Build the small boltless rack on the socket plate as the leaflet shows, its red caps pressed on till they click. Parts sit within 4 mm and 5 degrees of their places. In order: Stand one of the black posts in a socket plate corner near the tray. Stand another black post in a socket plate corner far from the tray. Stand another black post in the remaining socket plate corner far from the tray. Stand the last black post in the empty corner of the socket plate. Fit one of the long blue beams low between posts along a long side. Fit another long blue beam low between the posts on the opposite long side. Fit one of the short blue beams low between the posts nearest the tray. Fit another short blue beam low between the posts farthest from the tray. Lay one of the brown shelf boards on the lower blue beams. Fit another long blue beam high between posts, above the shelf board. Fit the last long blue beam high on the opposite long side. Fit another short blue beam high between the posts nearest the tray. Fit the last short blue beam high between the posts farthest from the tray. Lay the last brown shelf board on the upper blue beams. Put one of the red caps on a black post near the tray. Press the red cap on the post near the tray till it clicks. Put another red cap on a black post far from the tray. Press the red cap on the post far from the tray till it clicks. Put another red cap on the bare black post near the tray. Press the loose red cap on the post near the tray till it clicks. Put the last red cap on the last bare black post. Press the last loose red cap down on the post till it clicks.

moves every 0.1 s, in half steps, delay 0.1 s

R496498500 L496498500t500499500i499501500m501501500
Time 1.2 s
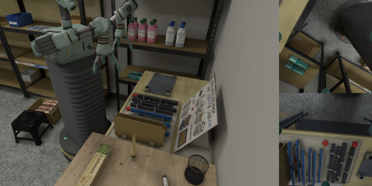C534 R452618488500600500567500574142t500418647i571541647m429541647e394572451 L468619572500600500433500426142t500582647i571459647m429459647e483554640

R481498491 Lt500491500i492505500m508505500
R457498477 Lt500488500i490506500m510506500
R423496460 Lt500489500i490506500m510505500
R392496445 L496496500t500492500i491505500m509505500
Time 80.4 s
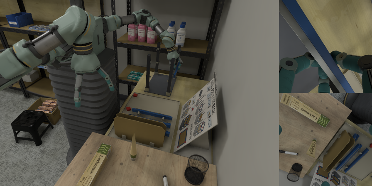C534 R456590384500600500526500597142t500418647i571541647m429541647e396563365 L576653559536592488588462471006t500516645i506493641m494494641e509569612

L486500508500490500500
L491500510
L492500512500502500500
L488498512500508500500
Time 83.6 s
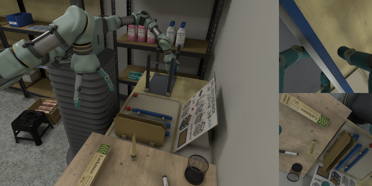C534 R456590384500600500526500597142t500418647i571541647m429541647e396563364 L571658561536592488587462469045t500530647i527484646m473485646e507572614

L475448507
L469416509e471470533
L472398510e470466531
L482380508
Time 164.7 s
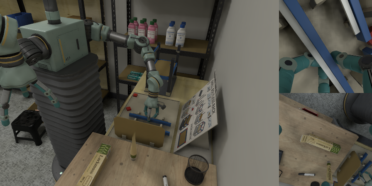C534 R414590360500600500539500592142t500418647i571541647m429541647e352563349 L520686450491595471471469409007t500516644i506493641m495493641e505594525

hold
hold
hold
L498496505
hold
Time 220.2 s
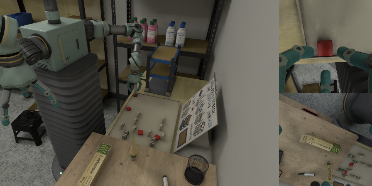C534 R414590360500600500539500592142t500418647i571541647m429541647e352563349 L496684521500600500516500401044t500530646i526485647m474485646e494590582

L498528501
L499512503
hold
Lt500496500i496502500m503502500
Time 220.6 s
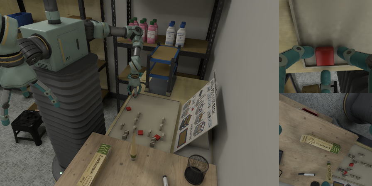C534 R414590360500600500539500592142t500418647i571541647m429541647e352563349 L496689521500600500516500401044t500530646i526485647m474485646e494592581

Lt500488500i490506500m510506500
Lt500489500m510506500
Lt500497499i495503498m504502499
Lt500497497i491505495m506503496
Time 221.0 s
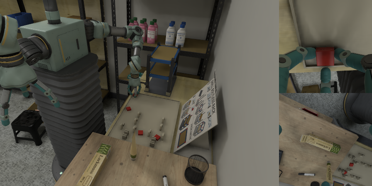C534 R414590360500600500539500592142t500418647i571541647m429541647e352563349 L496689521500600500516500401031t500522647i521487648m479488648e494592581

Lt500494496i488508493m509505494
Lt500495498i495506497m505502498
Lt500494498i497507498m502501500
Lt500493497i497508497m502501500
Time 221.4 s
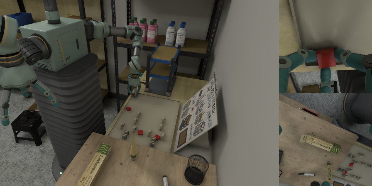C534 R414590360500600500539500592142t500418647i571541647m429541647e352563349 L495689522500600500516500401027t500524646i517487645m483490644e494592581

Lt500492497i496509497m503502499
L501500502499500498500i494510496
hold
Li494511496
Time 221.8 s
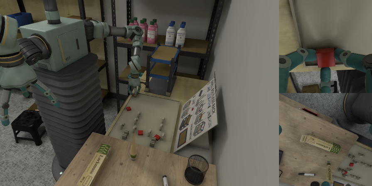C534 R414590360500600500539500592142t500418647i571541647m429541647e352563349 L495689522500600500516500401028t500523646i519488646m483490645e494592581

L500494500
L500470500
L500438500
L501404502500500500500m505503498e500438515
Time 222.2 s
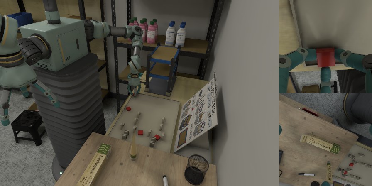C534 R414590360500600500539500592142t500418647i571541647m429541647e352563349 L496686521500600500516499401026t500523646i519488646m484491644e494590582

L502380499503504501500e502426510
L511360495509508505500i494510496m502501499
L519350489516514506500
L532346488521518508500
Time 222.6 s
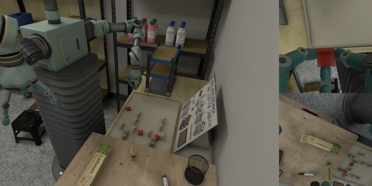C534 R413590360500600500539500592142t500418647i571541647m429541647e352563349 L497665521499600502513502401026t500523646i520489646m486492644e495575583

L542346490524520509500
L551348501524518509500
L554350513524516509500
L556356532521508508500
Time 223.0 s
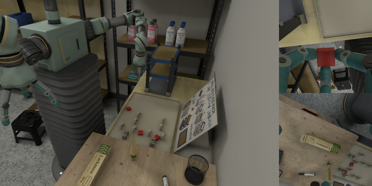C534 R414590360500600500539500592142t500418647i571541647m429541647e352563349 L505638520495599516501516401026t500523646i520489646m486492643e496557577

L559362548518502505500
L560376572512490503500
L557396584510482502500
L545446581505478502500
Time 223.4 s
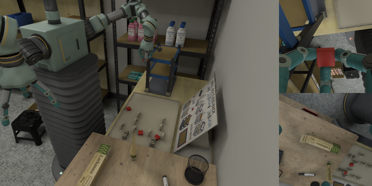C534 R414590360500600500539500592142t500418647i571541647m429541647e352563349 L514616527492596525500525403026t500523646i520489646m486492643e492546577

L530492563503480501500
L514514537
L505510515502494499500
hold
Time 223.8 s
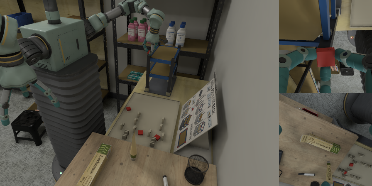C534 R414590360500600500539500592142t500418647i571541647m429541647e352563349 L521611540488596526511527404026t500523646i520489646m486492643e489544582

Lm500501500
hold
L498498501
hold
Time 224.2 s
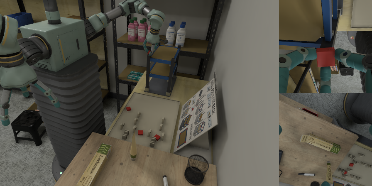C534 R414590360500600500539500592142t500418647i571541647m429541647e352563349 L521611539488596527512528405026t500523646i520489646m486492644e489544582

L499502503498500501500
L495504504497502503500
L493508505495502504500
L493508503
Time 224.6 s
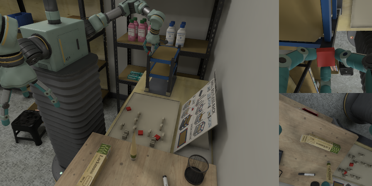C534 R414590360500600500539500592142t500418647i571541647m429541647e352563349 L520612540487596525511527404026t500523646i520489646m485492644e489545583

L493508505
L493504510
L493500514497500499500
L493498514495500498500
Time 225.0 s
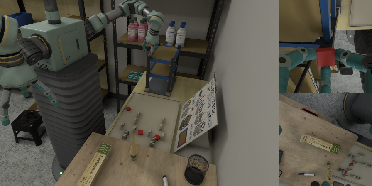C534 R414590360500600500539500592142t500418647i571541647m429541647e352563349 L519613541486596524511526404026t500523646i520489646m485492644e488546584

L492500512486500493500m500502499
L492502512477500488500
L491504515469498485500
L492504517465500485500
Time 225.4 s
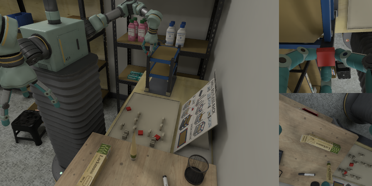C534 R414590360500600500539500592142t500418647i571541647m429541647e352563349 L519614542492599513512514402026t500523646i520489646m485493643e484550593

L494504511469500485500
L496504506480500489500
L501504497491500495500
L503502492
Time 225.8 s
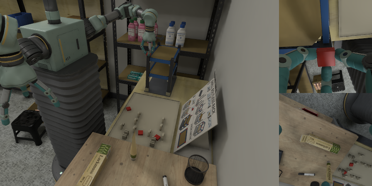C534 R413590361500600500539500592142t500418647i571541647m429541647e352563349 L518615543499600498512499401026t500524646i520489646m485493643e478556601

L504500489
hold
Lm501500499
hold
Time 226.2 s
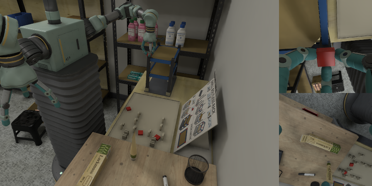C534 R414590360500600500539500592142t500418647i571541647m429541647e352563349 L519616541499600498512499401026t500523646i520489646m485493643e479556600

hold
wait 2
Lt500496498i497505498m501500500
Lt500501500i499500500m501500500
L498496501t500502500i501499500m499499500
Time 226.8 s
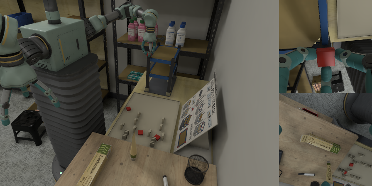C534 R414590360500600500539500592142t500418647i571541647m429541647e352563349 L519616541499600498512499401026t500524646i520489646m485493643e479556600

Lt500503500i502499500m497499500
hold
Li502500500
Lm499499500
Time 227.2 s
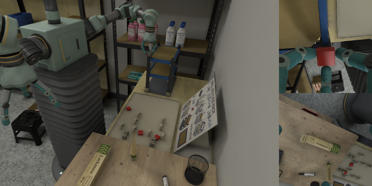C534 R414590360500600500539500592142t500418647i571541647m429541647e352563349 L519615541499600498512499401031t500527646i522487646m483492643e479556600

L498496501m499499500
L496486502i501499500m496497502
L496468502m495496503
L498464501t500493500i493503500m502500503
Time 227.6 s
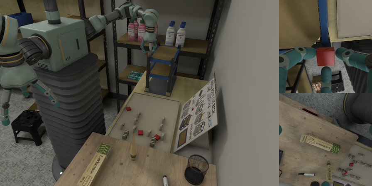C534 R414590360500600500539500592142t500418647i571541647m429541647e352563349 L519614541499600498512499401034t500527646i523487646m481490644e479555600

L502476499501500497500t500489500i490505500m507503502
L504492498t500489500i490506500m509504501
L502500499504500498500t500494500i495503500m504502500
L501500502502500499500t500495498i492504496m507504496
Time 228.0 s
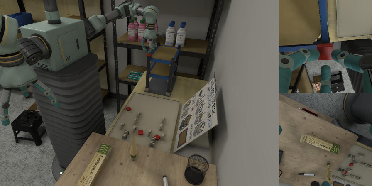C534 R414590360500600500539500592142t500418647i571541647m429541647e352563349 L520611541500600499512499401017t500517646i515492647m486492647e479554599

Lt500498500i497501500m503502500
Lt500497499i495503498m505503498
Lt500491495i488507493m512507493
Lt500499501i500500501m500500501
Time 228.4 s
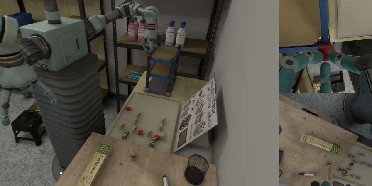C534 R414590360500600500539500592142t500418647i571541647m429541647e352563349 L520611541500600500512500401008t500513645i510494645m490494645e479554599

Lt500498500i497502499m503502499
Lt500499500i497501499m503501499
Lt500502502i503498502m497498502
L498504501t500495498i494503497m506503497
L498508501t500502502i503498503m497498503
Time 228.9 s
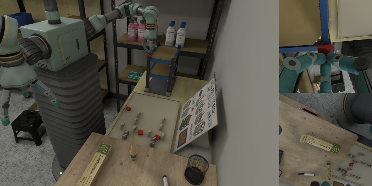C534 R414590360500600500539500592142t500418647i571541647m429541647e352563349 L520611541500600500512500401003t500511645i508496645m492496645e479554599

L496514502i503498502
L496514502
L496514502
L498520501m497498501
